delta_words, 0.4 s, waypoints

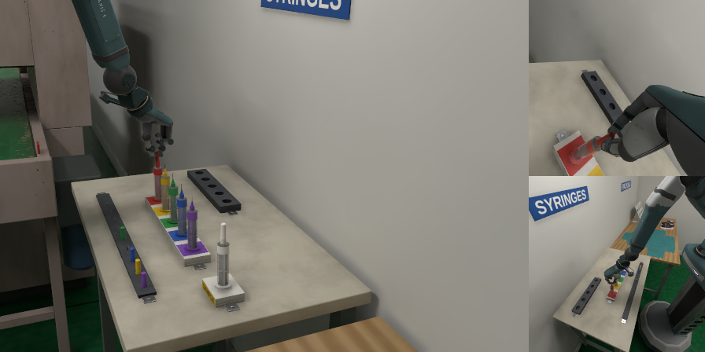R -266 442 1357, -2 100 0, 69 1 72, 2, tips 15 34 125, 16 57 126, 6 44 70. Base. Camera 597, 1 34 94, 100 -3 0

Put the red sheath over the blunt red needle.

R open 14t500491500i499511499m500500502 B500500500
